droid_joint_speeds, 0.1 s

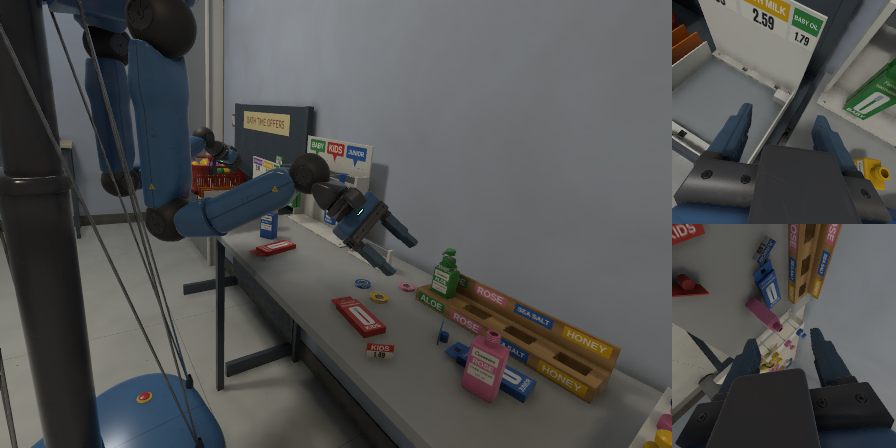R joints 55 -6 126 0 -66 -130, 353 -604 200, 47 -67 -57, 78 1 62, 62. L joints 15 -6 127 0 -66 0, 539 341 199, 79 21 -57, 26 -97 0, 74. Torso joints 718. Base. Camera -146 -934 421, 68 68 -28, 73 -68 10

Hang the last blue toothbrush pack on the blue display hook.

[-0.16, 0.39, -0.48, -0.23, -0.31, -0.02, 0.19, 0.06, 0.02, -0.04, 0.06, 0.01, -0.04, 0.21, 0.000, 0.000, 0.000, 0.00]
